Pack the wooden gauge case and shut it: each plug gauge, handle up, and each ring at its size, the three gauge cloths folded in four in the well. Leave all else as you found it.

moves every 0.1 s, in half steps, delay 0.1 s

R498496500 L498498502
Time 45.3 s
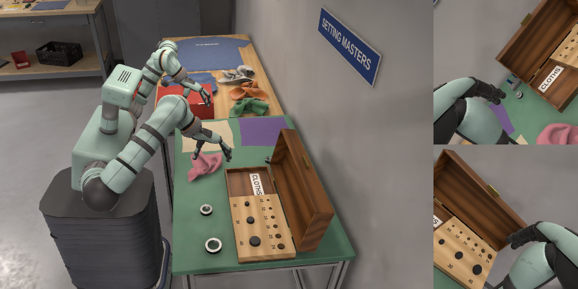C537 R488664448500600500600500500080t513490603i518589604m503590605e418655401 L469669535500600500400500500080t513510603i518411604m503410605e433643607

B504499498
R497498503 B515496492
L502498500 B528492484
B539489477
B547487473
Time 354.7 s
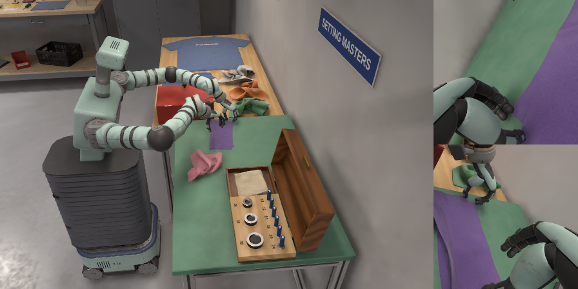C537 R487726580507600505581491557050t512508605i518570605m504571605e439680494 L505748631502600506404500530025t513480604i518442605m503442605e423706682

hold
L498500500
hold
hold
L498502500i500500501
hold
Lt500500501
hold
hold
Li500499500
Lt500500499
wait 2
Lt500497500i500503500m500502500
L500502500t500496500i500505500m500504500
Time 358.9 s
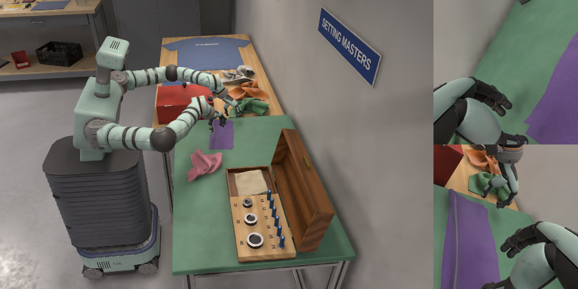C537 R489729584506600504569493572047t512509605i518569605m504570605e441683497 L507740631502600504404500527039t512486605i518434605m503435605e425703680

R506510519498468502500 L486450511494492501500
R506510519498468502500 L483452514497492503500
R506512519498468500500 L479454515498494502500
R506512519498468500500 L475454516500494500500
R507510521498468500500 L471456517500496500500
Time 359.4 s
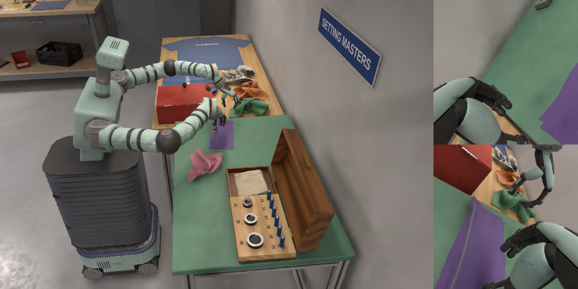C537 R491733589503600503543496590047t512509605i518569605m504570605e444690503 L504728635500600500402500520039t512487605i518434605m503435605e422696684

R507510521498470500500 L470458519500496500500
R506510519498470500500 L470460519500496500500
R506510517498472500500 L473462516500496502500
R506508515498474500500 L474464514500496502500
R503506512498480500500 L480472511
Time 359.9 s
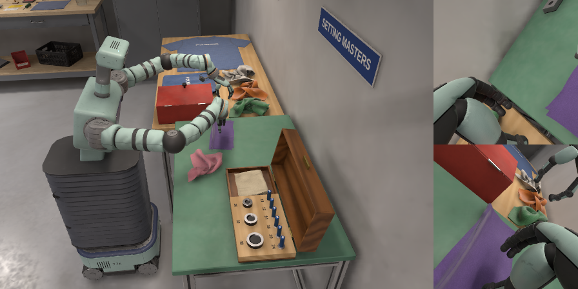C537 R493736595501600502515498599047t512509605i518569605m504570605e447697513 L496717640500600500401500515039t512487605i518434605m503435605e417690690

R502504508498486498500 L483478508500498500500
R501500504500492498500
L496494501
hold
hold
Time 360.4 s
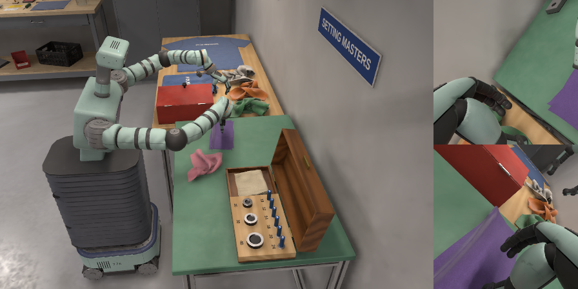C537 R495738597501600501503499600047t512509605i518569605m504570605e448699519 L493713642500600500401500514039t512487605i518434605m503435605e415688692

R496504501500500500500
R495512503
R495518505500498500500
R497524507500496500500
R498526509
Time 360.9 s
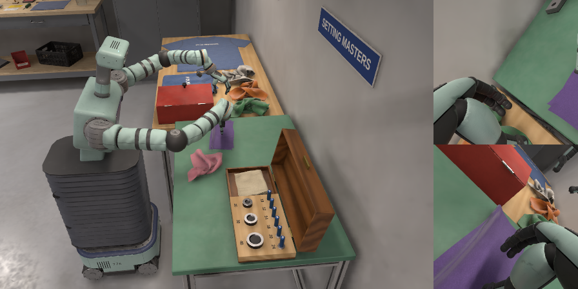C537 R494742599500600501501499600047t512509605i518569605m504570605e448701520 L493713642500600500401500514039t512487605i518434605m503435605e415688692

R495524507500498500500
R495520505e501510512
R497514505502498500500
R496506501
hold
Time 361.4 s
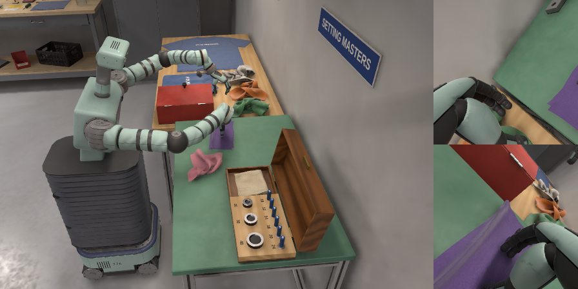C537 R494748601500600501499499600048t512509605i518569605m504570605e448704522 L493713642500600500401500514039t512487605i518434605m503435605e415688692

hold
Rt501500500
hold
R498500498
R498502498
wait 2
R498504498
hold
Rt502501500
R498502498500500500500
Ri500501500
hold
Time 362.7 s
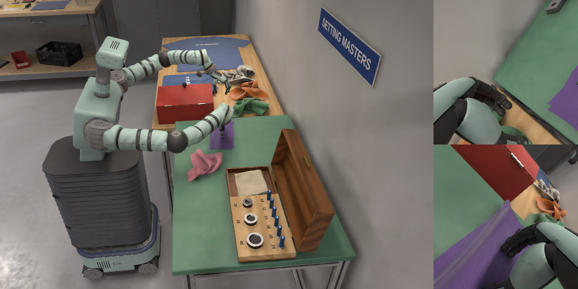C537 R494748601501600501499499600048t513509604i518569605m504570605e448704522 L493713642500600500401500514039t512487605i518434605m503435605e415688692

hold
Ri499500500m499499500
Rt500505500i500495500m500495500
R498504498
Ri500495500m500495500
Rt500505500i500495500m500495500
Rt500505500i500495500m500495500
R498502498i500495500m500495500
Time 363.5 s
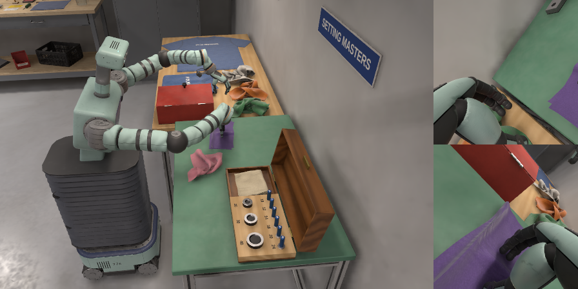C537 R494748601501600501499499600039t512512604i518564605m503564605e448704522 L493713642500600500401500514039t512487605i518434605m503435605e415688692

Rt500505500i500495500m500496500
R498504498i500495500m500495500
Rt500504500i500495500
Rt500505500i500495500m500496500
Ri500495500m500495500
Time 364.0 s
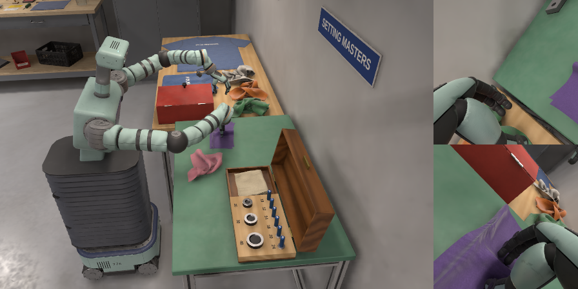C537 R494748601501600501499499600029t512515604i518557605m503557605e448704522 L493713642500600500401500514039t512487605i518434605m503435605e415688692

Rt501505500i500495500
Rt501505500i500495500m500495500
R498502498t501505500i500495500m500495500
Rt500505500i500495500m500495500
R498504498t500505500i500495500m500495500
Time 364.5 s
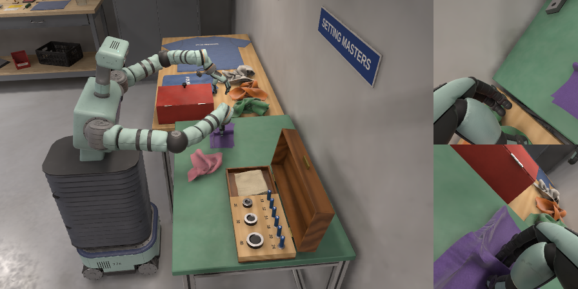C537 R494748601500600501499499600017t512520604i518550605m503550605e448704522 L493713642500600500401500514039t512487605i518434605m503435605e415688692

Rt500506500i500495500m500495500
Rt500506500i500495500m500495500
Rt500506500i500495500m500495500
Ri500494499m500495500
R500504498t501502499i500493498m500494499
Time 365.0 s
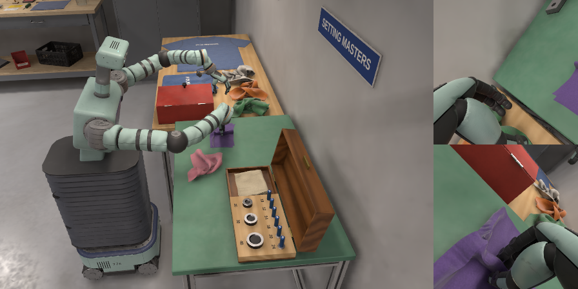C537 R494748601501600501499499600007t512524605i518545606m503544606e448704522 L493713642500600500401500514039t512487605i518434605m503435605e415688692

Rt501505499i500497499m500498499
Rt501510498i499495499m500498499
R497502497t501514497i499495498m500498499
Rt501514496i499493497m500497498
R498504498t501513496i499493497
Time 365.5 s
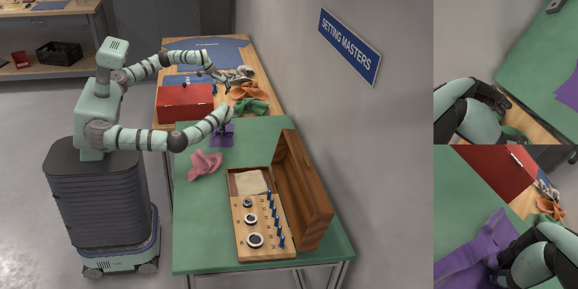C537 R494748601500600501499499600001t512527605i518540605m503541605e448704522 L493713642500600500401500514039t512487605i518434605m503435605e415688692

Rm501496498
Rt502514496
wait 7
R497506497
hold
R497504497
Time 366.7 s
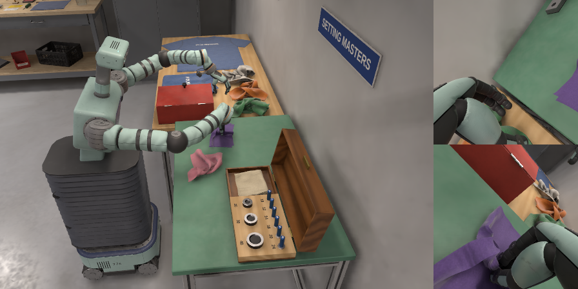C537 R494748601501600501499499600001t512527605i517540605m504541605e448704522 L493713642500600500401500514039t512487605i518434605m503435605e415688692

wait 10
R500498498
R500488498
R497476497
R495466497
R496458499
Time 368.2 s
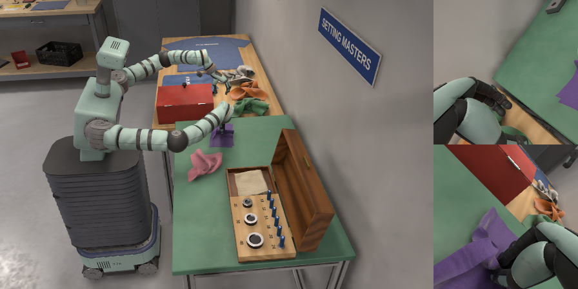C537 R494745600500600501500499600000t512527605i517540605m504541605e448703522 L493713642500600500401500514039t512487605i518434605m503435605e415688692

R498456498
R498456498
R498456500
R498458498
R496456499498500500500
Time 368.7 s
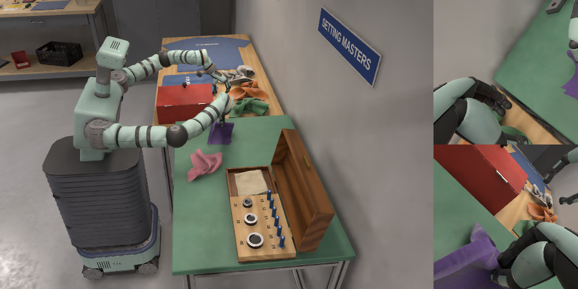C537 R494732601500600501499499600000t512527605i517540605m504541605e448696522 L493713642500600500401500514039t512487605i518434605m503435605e415688692

R495456497
R497456497
R497460495
R494462491500502500500
R493464485500510500500e497476488
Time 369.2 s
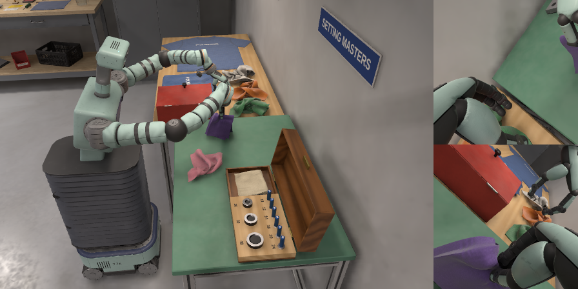C537 R494721600500600500500500600000t512527605i517540605m504541605e448690523 L493713642500600500401500514039t512487605i518434605m503435605e415688692

R493464479500518500500
R490468476500522500500
R490470474500526500500
R489472470500528502500
R489472468500528502500
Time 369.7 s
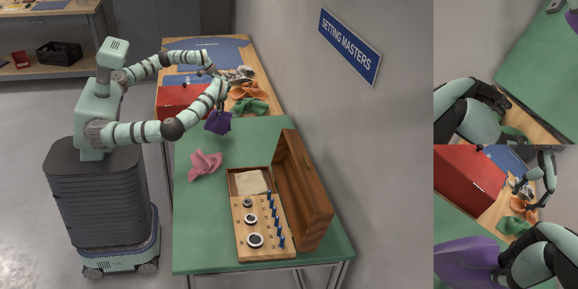C537 R492714594500600500520500598000t512528605i517540605m504541605e446684515 L493713642500600500401500514039t512487605i518434605m503435605e415688692

R489474470500526500500
R490478474500522500500
R491482479500518500500
R492484483500512500500
R496490491500506500500
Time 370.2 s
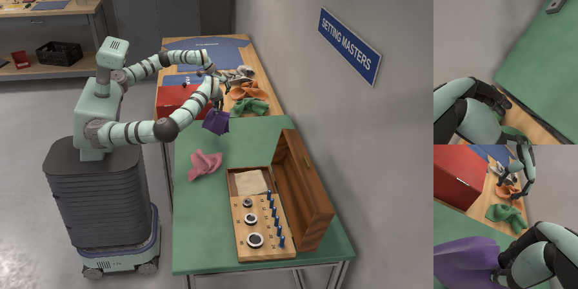C537 R490708587500600500541500591000t512528605i517540605m504541605e442677504 L493713642500600500401500514039t512487605i518434605m503435605e415688692

hold
hold
hold
hold
hold
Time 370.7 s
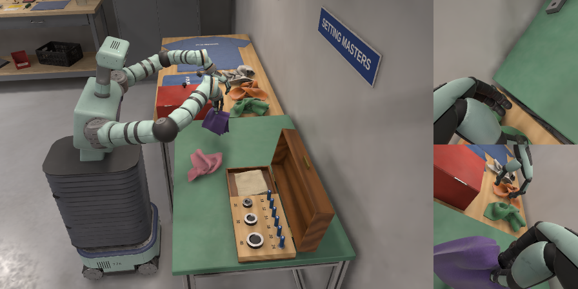C537 R490708586500600500542500591000t512528605i517540605m504541605e442677504 L493713642500600500401500514039t512487605i518434605m503435605e415688692

hold
hold
hold
hold
hold
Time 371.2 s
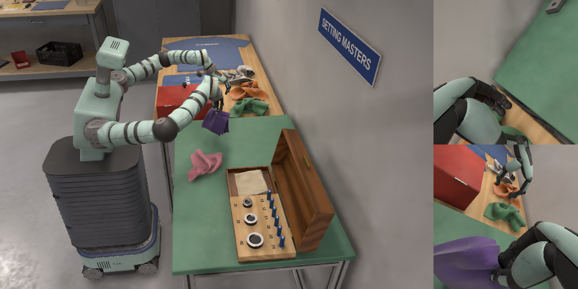C537 R490708586500600500542500591000t512528605i517540605m504541605e442677504 L493713642500600500401500514039t512487605i518434605m503435605e415688692

hold
hold
hold
hold
hold
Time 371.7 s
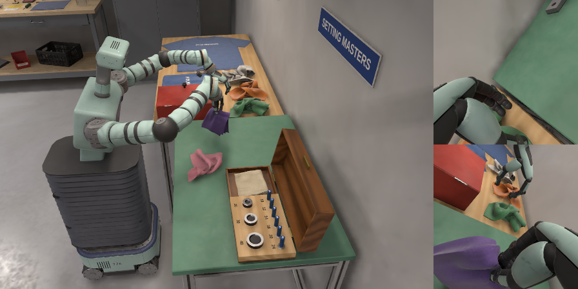C537 R490708586500600500542500591000t512528605i517540605m504541605e442677504 L493713642500600500401500514039t512487605i518434605m503435605e415688692

hold
R497496497500502500500
R497496488500504500500
R497498476500506500500
R498498464500510500500
R498496455500512500500
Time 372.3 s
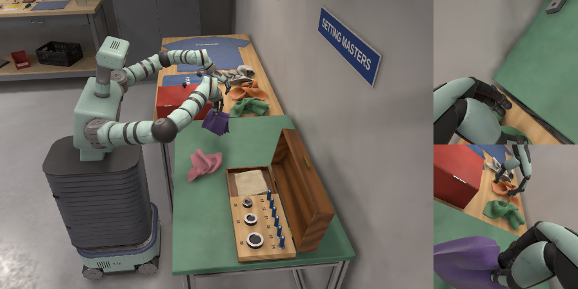C537 R490708583500600500545500589000t511528605i517540605m504541605e441677500 L493713642500600500401500514039t512487605i518434605m503435605e415688692

R499496449500514500500
R500498445500514500500
R499498443500516500500e479494464
R497496443500516500500
R497496443500516500500
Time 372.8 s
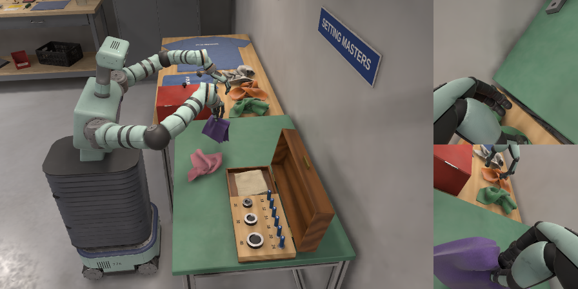C537 R490708568500600500557499582000t511528605i517540605m504541605e434675488 L493713642500600500401500514039t512487605i518434605m503435605e415688692

R499498443498516500500
R499498443498516500500
R497498443500516500500
R497496443500514500500
R497496443498514502500
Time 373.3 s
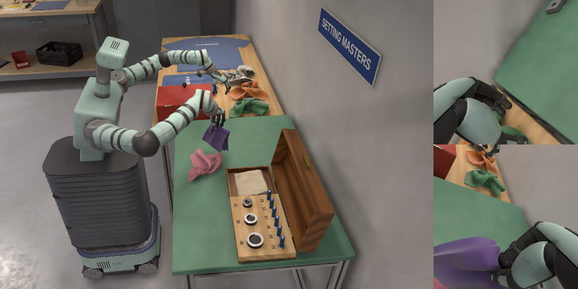C537 R490708552501600501569499572000t511528605i517540605m504541605e427675478 L493713642500600500401500514039t512487605i518434605m503435605e415688692

R500498445498516502500
R500498445500516500500
R498496445500516498500
R497496443500516500500
R497498443500516500500
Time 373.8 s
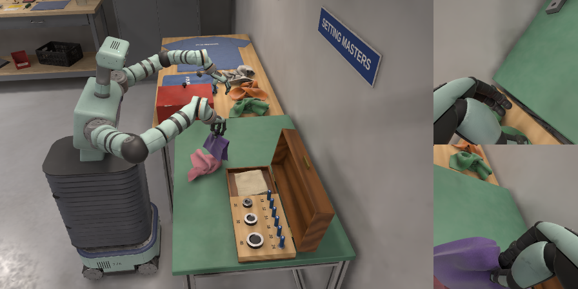C537 R491708538500600500578500562000t511528605i517540605m504541605e420675472 L493713642500600500401500514039t512487605i518434605m503435605e415688692

R498498445498516500500
R500496445498516500500
R500498445500516500500
R500502447500516500500e477494487
R501506449500516500500e481496490
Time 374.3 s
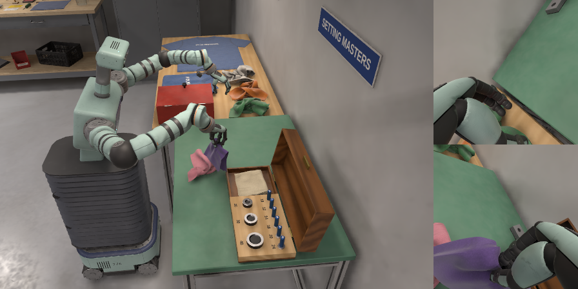C537 R491709520500600500588500548000t511528605i517540605m504541605e411675465 L493713642500600500401500514039t512487605i518434605m503435605e415688692

R501512451498518500500
R503518452498522500500
R509520457500524500500
R514522464500522500500
R522520472498516500500
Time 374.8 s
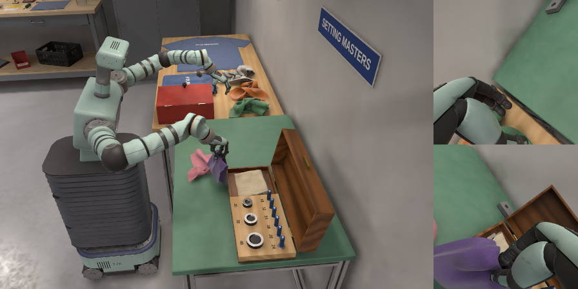C537 R493714507499600501596500529000t511528605i517540605m504541605e407676462 L493713642500600500401500514039t512487605i518434605m503435605e415688692

R531518483498510502500
R541516493499504504500
R547514500497500505500
R548514505497500505500
R549516507
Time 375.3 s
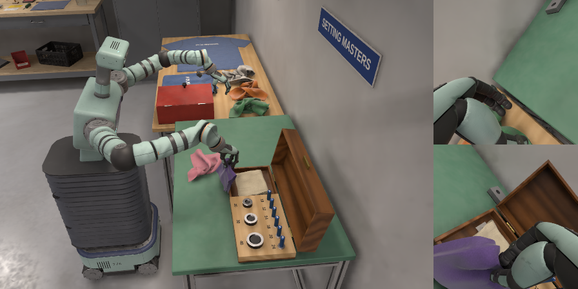C537 R505720503495600499597505524000t511528605i517540605m504541605e418679468 L493713642500600500401500514039t512487605i518434605m503435605e415688692

R546520506498500500500
R545524506498500500500
R545526508
R545528506500500500500
R545530506498500502500
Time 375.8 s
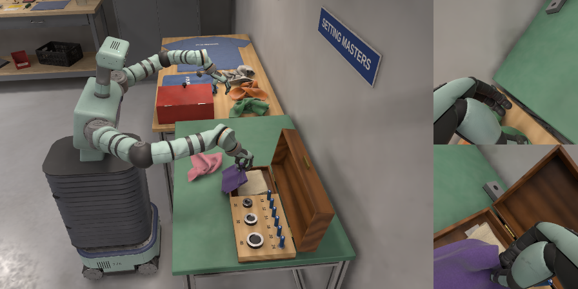C537 R518727505493600499597507523000t511528605i517540605m504541605e429685478 L493713642500600500401500514039t512487605i518434605m503435605e415688692

R543530507
R541532507498500500500
R538532506
R534530507498500500500
R530528505
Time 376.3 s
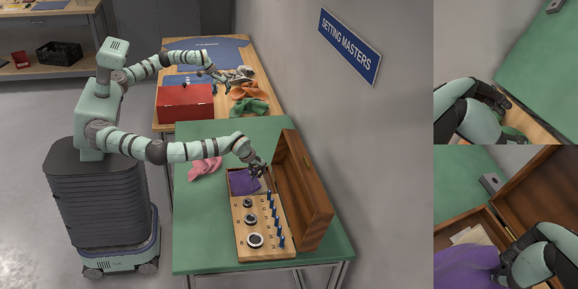C537 R530737506490599498597510523000t511528605i517540605m504541605e440692492 L493713642500600500401500514039t512487605i518434605m503435605e415688692

R524524505
R513518505
R503508503
hold
hold
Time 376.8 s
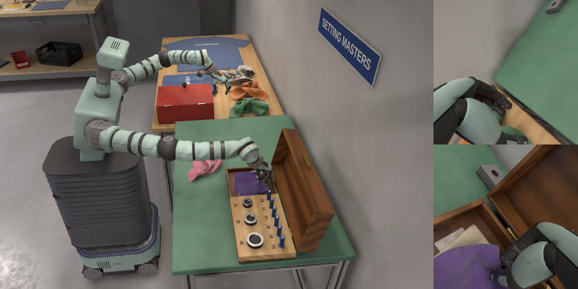C537 R536742507490599498597510523000t511528605i517540605m504541605e444696501 L493713642500600500401500514039t512487605i518434605m503435605e415688692

R494496501500500500500
hold
hold
hold
hold
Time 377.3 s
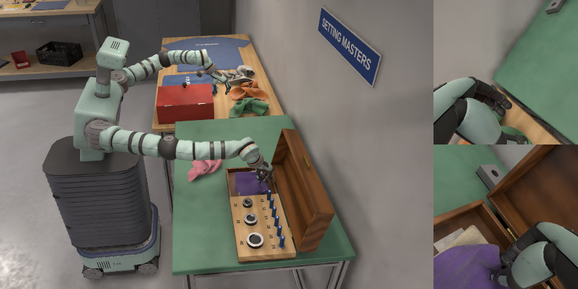C537 R536742507490599497597511523000t511528605i517540605m504541605e445696502 L493713642500600500401500514039t512487605i518434605m503435605e415688692

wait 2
Rt502510497i500497499m500499499
Rt502502499i501509502m499507500
Rt501495500i501515501m500511500
Rt501493500i500517500m500514500
Rt500492500i500513499m500512500
Rm500507500
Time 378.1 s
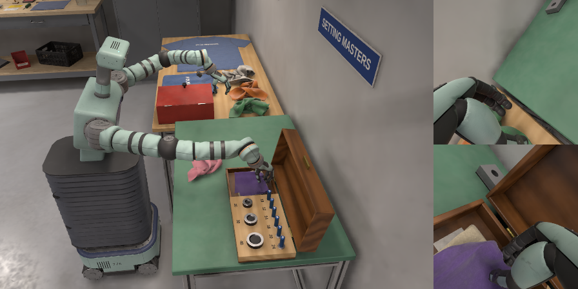C537 R536742507490599497597511523013t512525604i518550606m504551605e445696502 L493713642500600500401500514039t512487605i518434605m503435605e415688692

Rt500498500i500503500
hold
hold
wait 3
R492488502
R492476502
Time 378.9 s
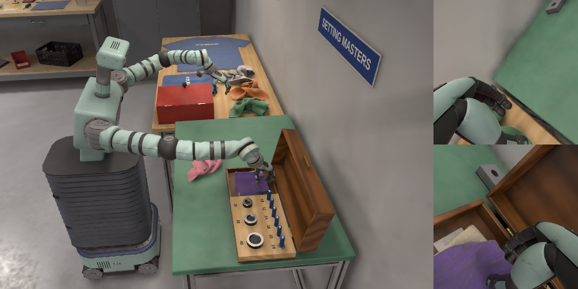C537 R536742507490599497597511523024t512521604i518558605m504558605e445696502 L493713642500600500401500514039t512487605i518434605m503435605e415688692

R490464500
R484456502
R478450503
R469448501502498498500e481468461
R463448500501498496500
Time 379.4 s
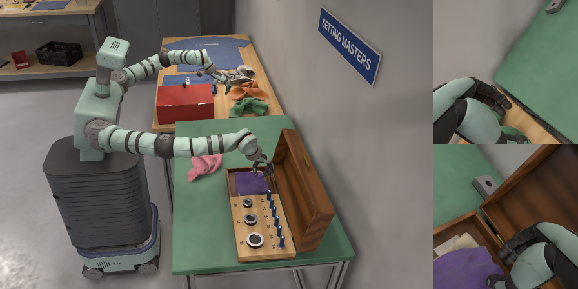C537 R532730507491600497597509524024t512521604i518558605m504558605e441689494 L493713642500600500401500514039t512487605i518434605m503435605e415688692

R457450500501498496500
R453454500503496495500
R451458501
R449462499502498500500
R446466496
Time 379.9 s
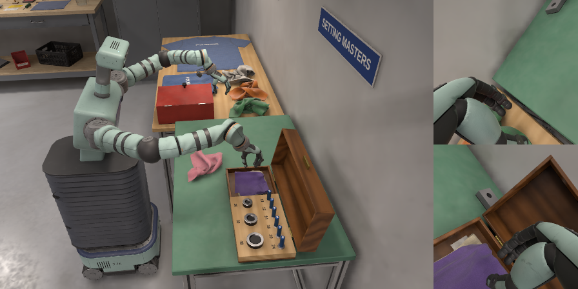C537 R520719506495600498596506526024t512521604i518558605m504558605e430681479 L493713642500600500401500514039t512487605i518434605m503435605e415688692

R443470494
R441474493
R441476493
R441478493501500504500
R441480493
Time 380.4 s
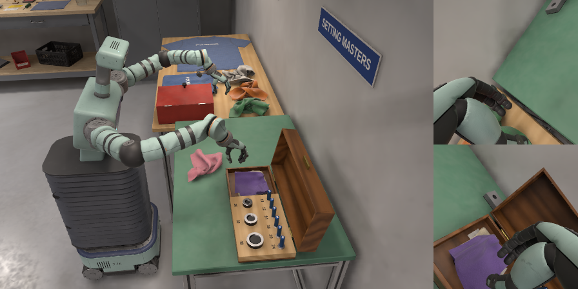C537 R505713504494600498596506526024t512521604i518558605m504558605e417677469 L493713642500600500401500514039t512487605i518434605m503435605e415688692

R441478493499500504500
R445478492
R449480493
R458484495
R468488495
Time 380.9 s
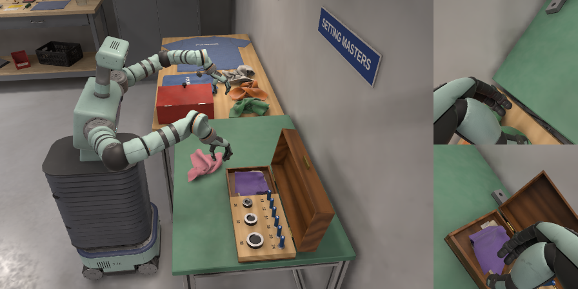C537 R490708502493600498596507526024t512521604i518558605m504558605e407675462 L493713642500600500401500514039t512487605i518434605m503435605e415688692

R481492498
R492494500
R496496501500500502500
hold
hold
